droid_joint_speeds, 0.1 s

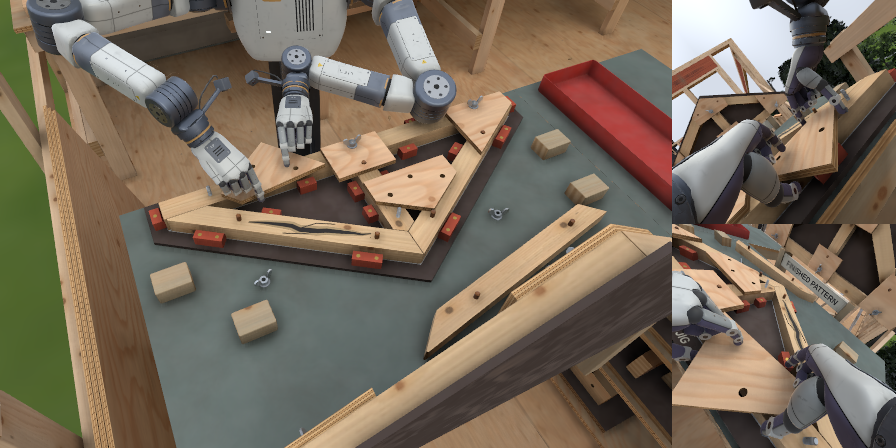R joints 104 47 -106 101 102 -45 10, 563 -119 54, -12 12 -98, 73 69 -1, 60, tips 15 -4 124, 15 97 126, 6 44 72, -10 41 64, -21 39 57. L joints 68 19 -89 129 -4 -105 86, 487 -25 49, 57 -5 -82, -82 7 -57, 32, tips 15 -14 125, 15 -79 125, 6 -44 74, -10 -40 66, -21 -39 60. Torso joints 601. Camera 1254 7 817, -60 6 -80, 9 100 1

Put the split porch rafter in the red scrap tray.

[0.12, 0.01, 0.13, -0.05, 0.15, -0.21, -0.04, 0.38, 0.000, 0.000, 0.000, 0.000, 0.000, 0.000, 0.000, 0.000, 0.000, 0.000, 0.000, 0.000, 0.000, 0.000, 0.000, 0.15, -0.05, 0.30, 0.15, 0.28, -0.20, -0.19, 0.67, 0.000, 0.000, 0.000, 0.000, 0.000, 0.000, 0.000, 0.000, 0.000, 0.000, 0.000, 0.000, 0.000, 0.000, 0.000, 0.001]
